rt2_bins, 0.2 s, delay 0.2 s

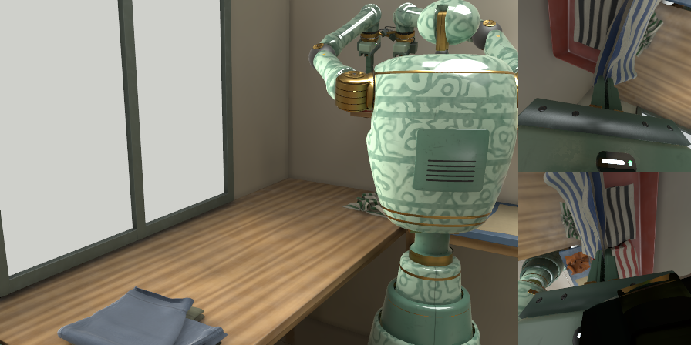R 542 36 542, 33 -6 -94, 85 -41 33, 4. L 603 153 542, 32 -6 -94, -85 41 -32, 4. Base. Camera -1577 333 685, 96 11 -25, 11 -99 -1

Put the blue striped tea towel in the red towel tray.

0 143 122 119 129 124 127 255 142 122 119 128 123 128 255 128 128 128
